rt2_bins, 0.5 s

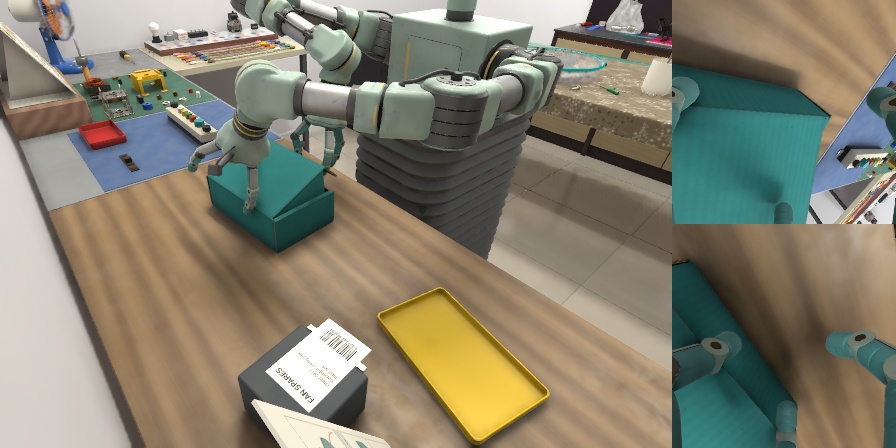R 393 -52 74, 26 3 -96, -59 80 -13, 72, tips 0 -45 147, 39 22 147, -36 24 146. L 604 -49 116, 7 -54 -84, 85 -41 33, 139, tips 0 76 147, 72 -34 145, -66 -38 146. Base. Camera 874 622 512, -50 -63 -60, -79 62 1

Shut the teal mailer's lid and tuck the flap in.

0 157 131 132 130 105 128 118 128 128 128 128 128 128 127 128 127 131 130 130 120 133 135 15 128 128 128 124 126 129 128 128 128 128 128 128
